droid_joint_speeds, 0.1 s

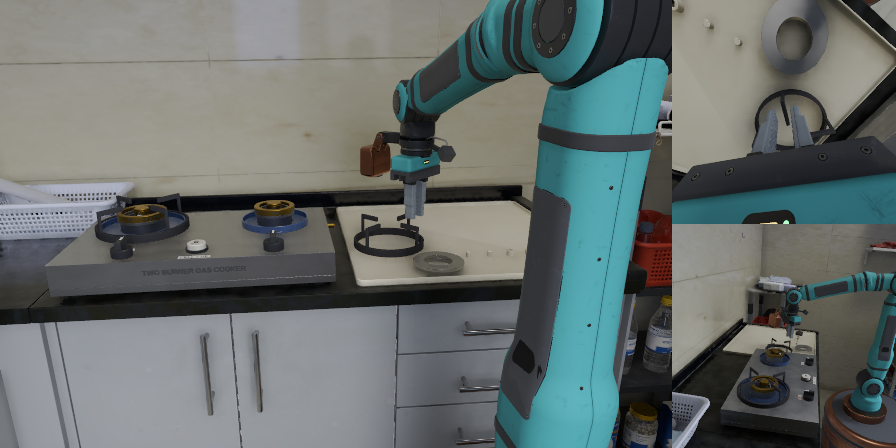R joints -4 -8 114 0 73 -37, 565 39 95, 0 0 -100, -66 75 0, 20. Camera -461 302 402, 95 -9 -30, -10 -99 -2

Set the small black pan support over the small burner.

[0.02, 0.02, 0.11, 0.00, -0.13, -0.02, 0.82]
